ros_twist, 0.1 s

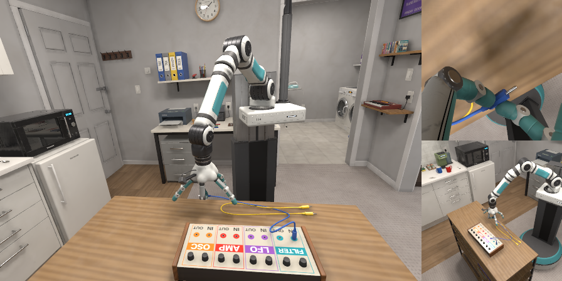R 523 -378 51, 0 0 -100, -96 28 0, 64, tips 0 -8 130, 114 -37 128, 5 12 133, -58 80 138, -110 -36 130. Base. Camera 1172 -397 505, -94 7 -33, 10 99 -7

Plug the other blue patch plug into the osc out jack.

twist: {linear: {x: 0.053, y: 0.008, z: 0.091}, angular: {x: 0.00, y: 0.00, z: 0.35}}
gripper: {position: 0.052}
thumb: {thumb_x: 0.000, thumb_y: 0.000, thumb_z: 0.000}
index: {index_x: 0.000, index_y: 0.000, index_z: 0.000}
middle: {middle_x: 0.000, middle_y: 0.000, middle_z: 0.000}
ring: {ring_x: 0.000, ring_y: 0.000, ring_z: 0.000}
little: {little_x: 0.000, little_y: 0.000, little_z: 0.000}
cmd_vel: {linear: {x: 0.000, y: 0.000}, angular: {z: 0.00}}
